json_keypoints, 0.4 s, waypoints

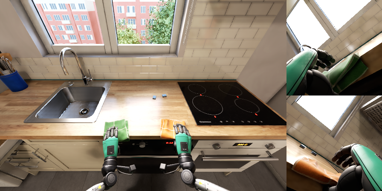R 433 -183 176, 82 -4 -57, 57 -4 82, 61, tips 15 9 124, 21 84 125, 4 85 126, -13 85 122, -27 87 110. L 432 159 141, 81 11 -58, -57 -7 -82, 83, tips 15 3 124, 21 -96 125, 4 -96 125, -12 -97 122, -27 -95 107. Base. Head 0 39. Camera 88 0 733, 77 0 -63, 0 -100 0
{"right": {"points": [334.5, -177.6, 244.4, 409.9, -181.0, 142.7, 455.9, -184.6, 209.0], "thumb": [14.8, 8.6, 124.4], "index": [21.2, 84.2, 125.2], "middle": [4.4, 84.6, 125.6], "ring": [-12.7, 84.9, 121.5], "little": [-27.1, 86.9, 109.6]}, "left": {"points": [334.5, 145.4, 210.1, 401.8, 155.1, 98.6, 461.2, 162.2, 183.0], "thumb": [14.9, 2.6, 124.5], "index": [20.6, -96.0, 125.3], "middle": [4.3, -95.7, 125.2], "ring": [-12.2, -96.6, 122.0], "little": [-26.8, -94.6, 107.1]}, "base": [0.0, 0.0, 0.000], "head": [0.001, 0.680]}

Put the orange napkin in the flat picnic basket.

{"right": {"points": [334.6, -177.7, 244.4, 410.1, -181.0, 143.0, 455.8, -184.6, 208.8], "thumb": [14.9, 8.9, 125.1], "index": [21.3, 84.1, 125.5], "middle": [4.0, 84.2, 125.6], "ring": [-12.7, 85.2, 121.3], "little": [-28.0, 86.2, 109.4]}, "left": {"points": [340.0, 145.5, 218.4, 407.4, 155.3, 106.8, 466.8, 162.4, 191.3], "thumb": [15.0, 2.5, 124.5], "index": [20.6, -96.2, 125.3], "middle": [4.3, -95.9, 125.2], "ring": [-12.2, -96.8, 122.0], "little": [-27.2, -96.5, 106.2]}, "base": [0.0, -0.1, 0.000], "head": [0.003, 0.681]}
